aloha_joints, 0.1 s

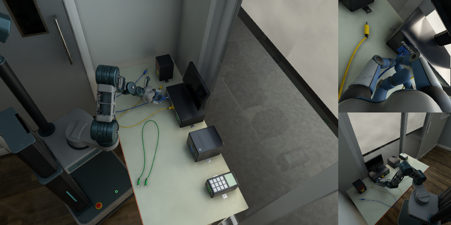R joints 58 -100 36 123 43 -4 148, 593 -47 844, 69 -29 -66, -39 -92 0, 0, tips 0 -7 155, 16 0 156, 0 13 154, 24 0 98. Torso joints 551. Base. Camera -66 -757 2124, 41 38 -83, 74 -67 5
[1.016, -1.745, 0.629, 2.154, 0.746, -0.073, 2.583, 0.00, 0.000, -0.007, 0.155, 0.016, 0.000, 0.156, 0.000, 0.013, 0.154, 0.024, 0.000, 0.098, 0.551, 0.000, 0.000, 0.000]

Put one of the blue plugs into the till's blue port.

[1.014, -1.701, 0.638, 2.124, 0.729, -0.085, 2.541, 0.00, 0.000, -0.002, 0.153, 0.028, 0.000, 0.157, 0.000, 0.006, 0.150, 0.023, 0.000, 0.098, 0.551, 0.000, 0.000, 0.000]
